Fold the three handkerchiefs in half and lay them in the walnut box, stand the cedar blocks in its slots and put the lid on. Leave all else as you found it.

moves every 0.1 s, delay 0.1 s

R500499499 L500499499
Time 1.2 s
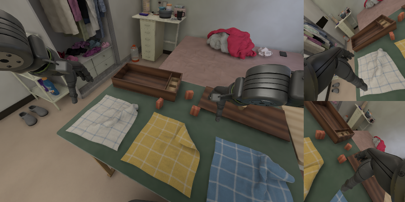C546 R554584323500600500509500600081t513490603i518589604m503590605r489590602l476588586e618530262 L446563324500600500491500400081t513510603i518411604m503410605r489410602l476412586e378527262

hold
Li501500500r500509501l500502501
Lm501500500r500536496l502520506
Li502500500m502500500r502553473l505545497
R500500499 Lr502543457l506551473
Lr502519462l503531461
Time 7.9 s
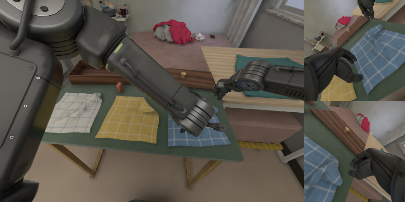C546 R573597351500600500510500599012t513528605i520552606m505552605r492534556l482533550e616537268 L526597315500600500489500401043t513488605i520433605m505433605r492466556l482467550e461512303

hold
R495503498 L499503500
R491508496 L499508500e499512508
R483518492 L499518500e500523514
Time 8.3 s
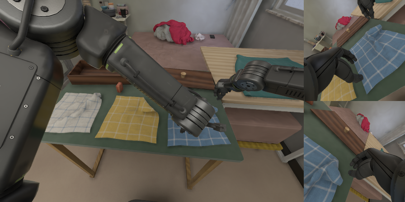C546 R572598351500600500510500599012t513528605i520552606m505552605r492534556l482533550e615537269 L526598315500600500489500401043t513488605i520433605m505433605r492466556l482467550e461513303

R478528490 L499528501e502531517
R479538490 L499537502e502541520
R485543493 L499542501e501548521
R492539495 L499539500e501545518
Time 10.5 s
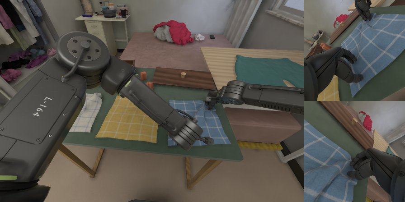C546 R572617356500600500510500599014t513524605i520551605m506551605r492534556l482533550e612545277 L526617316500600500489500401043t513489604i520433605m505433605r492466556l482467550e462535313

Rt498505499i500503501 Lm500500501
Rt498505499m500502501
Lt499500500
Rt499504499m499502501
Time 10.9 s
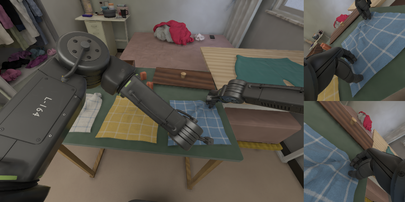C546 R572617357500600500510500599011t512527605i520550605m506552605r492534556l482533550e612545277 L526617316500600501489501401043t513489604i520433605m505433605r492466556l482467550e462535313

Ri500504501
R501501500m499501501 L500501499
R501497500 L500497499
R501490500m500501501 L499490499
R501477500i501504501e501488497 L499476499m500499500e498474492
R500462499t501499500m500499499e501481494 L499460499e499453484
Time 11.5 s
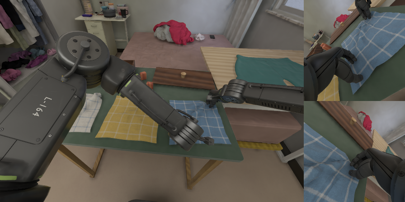C546 R572616357500600500510500599011t511530604i520553606m505553606r492534556l482533550e612544276 L526616316500600500489500401043t512489604i520433605m505433606r492466556l482467550e461533312

R499448498t501498500i500499499 L499446499t501500500e496442478
R498441495500499500500t501495500i500499499m500501499 L499440503500499500500e490447478
R495449481500496500500t501490501i500505500m500508500 L498449519500496500500e487465485
R493464466500492500500t500486500i500512500m500513500 L498465536499493500500e486485495
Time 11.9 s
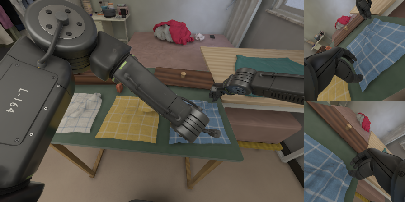C546 R572601356500600500510500600014t512526604i520553605m505553605r492534556l482533550e613537272 L526601316500600500490500401043t513489604i520433605m505432606r492466556l482467550e459517306

R492483455500490500500t500487500i500513500m500513500 L497485549500492500500e491502503
R492497452500489500500i500508500 L498499551500492500500e496511507
R493504460499490500500 L498505542500493500500
R494506470499493500500 L498506530
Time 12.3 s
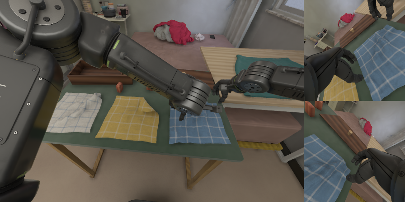C546 R570596344500600501500499600041t512513604i520566606m505567605r492534556l482533550e619537262 L526596330500600500498500400043t513489604i520433605m505432606r492466556l482467550e457518307

R496504482 L498504518501497499500m500501500
R497502490
hold
R499500497500499500500
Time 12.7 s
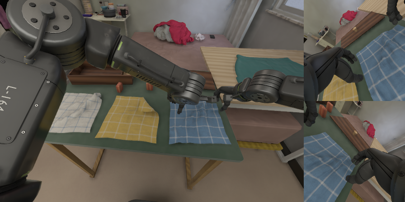C546 R569597338500600500496500600042t512512604i520567606m505567605r492534556l482533550e621538259 L526597336500600500501500400043t513489604i520433605m505433606r492466556l482467550e457520308

L499500499500500500500
hold
L499499499
hold
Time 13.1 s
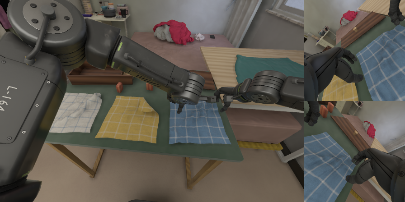C546 R569597338500600500495500600042t512512604i520567606m505567605r492534556l482533550e621538259 L526597336500600500501500400043t513489604i520433605m505433606r492466556l482467550e457520308

R499500499 L499500499
R500504499 L500504500
R501510499500501500500 L501510500
R503522500 L502522501
R505532500500502500500 L504533502
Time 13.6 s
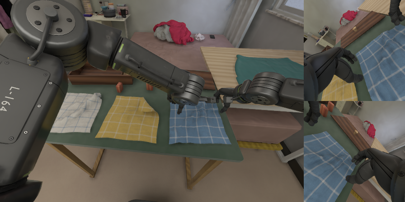C546 R570600338500600500495500600042t512512604i520567606m505567605r492534556l482533550e621539259 L526600337500600500501500400043t513489604i520433605m505433606r492466556l482467550e458521309

R506539500500502500500 L505540502
R506541500500502500500e500521506 L505541502e510535511
R504536500500502500500e500519506 L504535501e508532509
R503529499 L501528501e504526507
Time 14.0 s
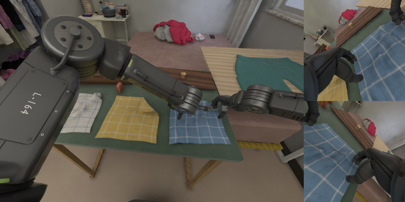C546 R572612338500600500497500600042t512512604i520567606m505567605r492534556l482533550e621545261 L528612337500600500501500400043t513489604i520433605m505433606r492466556l482467550e461530311

R501521499 L500521500e501523506
R500515499 L499516499e500519505
R499510499 L499510499
L499506499500501500500
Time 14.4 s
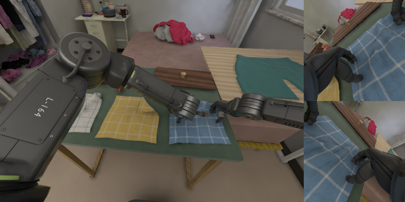C546 R572617338500600500498500600042t512512604i520566605m505567605r492534556l482533550e621547262 L528617338500600500501500400043t513489604i520433605m505433605r492466556l482467550e462536313

hold
hold
Lt499500500
Rt501499501m501500501 Lm500499500
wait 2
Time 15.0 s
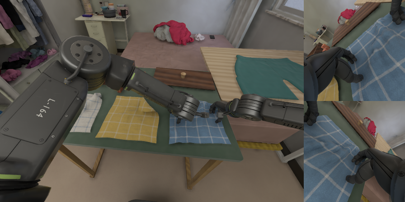C546 R572618339500600500498500600042t512512605i520567606m505567605r492534556l482533550e621548263 L528618338500600500500500400043t513488604i520433605m505433605r492466556l482467550e462537314

R499503499t501503500i500497500m500497500 L499502499t499497500i500502500m500502500
Rt500505500i500495500m500495500 L499502499500500500500t500495500i500505500m500504500
Ri500495500
Ri500494500m500495500 Lm500504500
R500503499i500494500m500495500 Li500505500m500504500
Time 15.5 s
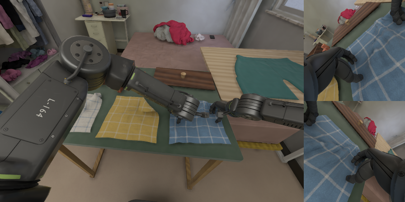C546 R572618339500600500498500600038t512513605i520563606m505563605r492534556l482533550e621547263 L528618338500600500500500400039t513488604i520436605m505437605r492466556l482467550e462537314

Rt501506500i500494500m500495500 Lt500495500m500504501
Ri500493500m500495500 Lt499500500i500505500m500504501
Rt501506500i499498500m500495500 Li500505500m500504500
Rt500506499i499498499m500495500 Li500505500m500505500
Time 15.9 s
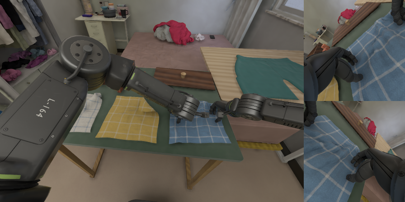C546 R572617339500600501498499600030t512516605i521562606m505557605r492534556l482533550e621548263 L528618338500600500500500400035t513488605i520440605m505440605r492466556l482467550e462537313

Rt500507500m500495500 Li500505500m500505500
Rm500495499 Li500505500m500505500
Rt501504500m500495500 Li500506500m500505500
R500503500t501501499m500495500 Li500506500m500505500
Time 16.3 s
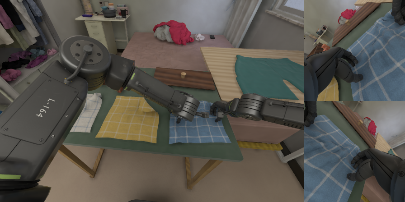C546 R572617339500600500498500600025t512518605i520560605m505551605r492534556l482533550e621547263 L528617338500600501501501400031t512488605i520443606m505445605r492466556l482467550e462537314

Rm500495500 Li500502499m500505500
Rm500495500 Lm500506500
Rm500495500 Lm500506500
Rm500496500 Lt501497500i500501500m500501500
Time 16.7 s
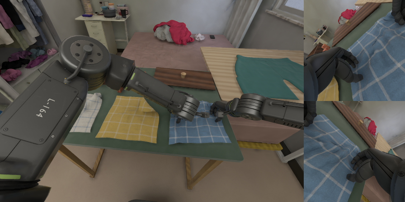C546 R572618339500600500498500600023t512517605i520560605m505545605r492534556l482533550e621547263 L528618338500600501501501400027t512487604i520445605m505451605r492466556l482467550e462537313

Rm500496500 Lt501492499i500503500m500501499r500500499l500500499
Rm500496500 Lt501489499i499505500m500502499r500500497l500500498
Rm500496500 Li499505499m500503499
Lt500494499i499506499m500503499r500500497l501500498
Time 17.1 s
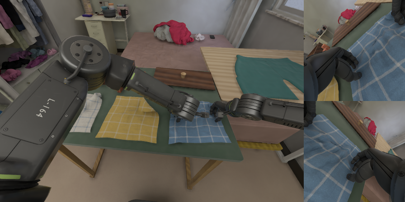C546 R572618339500600500498500600021t512517604i520559605m505541605r492534556l482533550e621547263 L528618338500600501501501400016t513478604i520446606m505453604r492466553l482467549e462537313

Rt501507499i500498500m500499499r500500499l500500499 Lt500496499i500506498m500503499l501500498
Rt501511498i500496499m499498498r500500497l500500498 Li500506499m500503500r500500498
Rl501500498 Lt500498500r500500498l500500498
Rl501500498 Lt500498500i499504500m500502500r500500498l500500498
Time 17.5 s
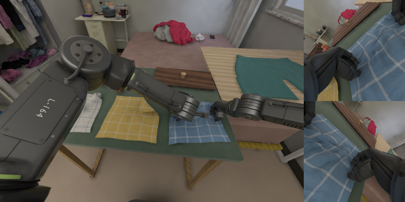C546 R572618339500600500498500600011t513525603i520558605m505539603r492534554l482533548e621548262 L528618338500600501501501400009t513475603i520450605m505457604r492466551l483467546e462537313

Ri500497500r500500498l501500498 Lt500497500i499504499m500502499
Rr500500498 Lt500497500i499505500m500502500r500499499l500499499
Ri500497500m500498500r500500498l500500498 Li500505499m500502500l500499499
Rt500502500r500500498l500500498 Lt500498500m500502500r499499499
Ri500496500r500500498 Lt500497500i500505499m500503500l500499499
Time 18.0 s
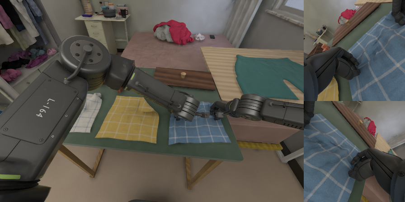C546 R572618339500600501498499600009t513527603i520557605m504539604r492533551l482533546e621548262 L528618338500600501501501400003t513472603i520453605m505459604r492466549l482466545e462537313

Rt500503500m500498500r500501498l500501499 Lr500499499
Li499504499r500499499
Ri500497499m500497499l500501499 Lt500496499i499505499m499503499
Rt500504499i499497499m500496499r500501499l500501499
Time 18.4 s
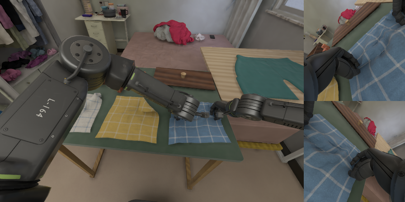C546 R572618339500600501498499600007t513527603i520554605m505538604r492534549l482534544e621548262 L528618338500600500501500400001t513471604i520455605m505461604r492465548l482465544e462537313

R500501498 L499500498
R499497498 L499497498t500495499m500503499
R499491498i500499500r500501500 L499490498i499504499
R499481498 L499480499
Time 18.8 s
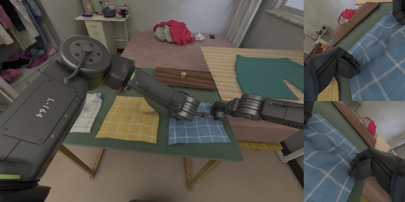C546 R572617338500600500498500600005t514527603i519552604m505537604r492535548l482535544e621547262 L528617338500600500500500400000t513471604i519457605m505462605r492465548l482465544e461536313

R499474499t500504499 L499473499i499504499m500504499
R499473499i500499500m500497499 L499474499t500494498
R499479499 L499480499m499504498
R499487499 L499487499i500503499
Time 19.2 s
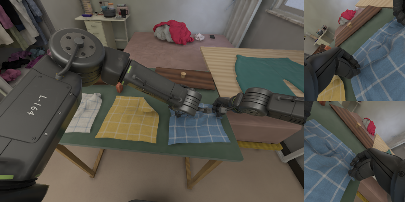C546 R572610338500600500498500600004t514528603i519551604m505537605r492536548l482535544e621545260 L528610338500600500500500400000t513472604i519459605m506462605r492465548l482465544e459532312

R499493499t499505499i500499500
L499497499
hold
hold
